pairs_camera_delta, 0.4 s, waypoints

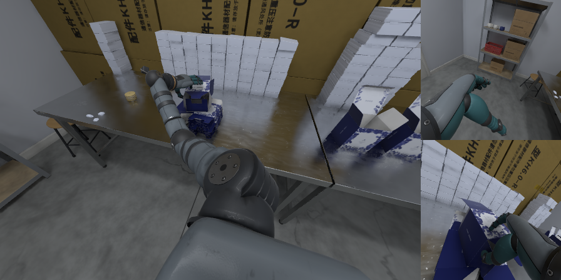R -120 -241 706, 12 32 94, 62 -76 18, 80, tips 15 17 124, 20 85 126, 4 139 114, -16 134 108, -35 118 92. L -397 176 157, -26 -5 96, 95 -20 24, 96, tips 15 12 123, 21 -106 124, 4 -106 125, -13 -107 122, -28 -104 102. Camera 545, 0 -69 -72

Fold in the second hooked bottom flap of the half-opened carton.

R: position x=+6 y=+9 z=+5 rotation rx=+0.0 ry=-3.2 rz=-14.1 grip=-18 thumb thumb_x=-2 thumb_y=+2 thumb_z=-1 index index_x=+2 index_y=-11 index_z=-1 middle middle_x=+0 middle_y=+0 middle_z=+0 ring ring_x=+0 ring_y=+0 ring_z=+0 little little_x=+1 little_y=+1 little_z=+0 | L: position x=+0 y=-1 z=+0
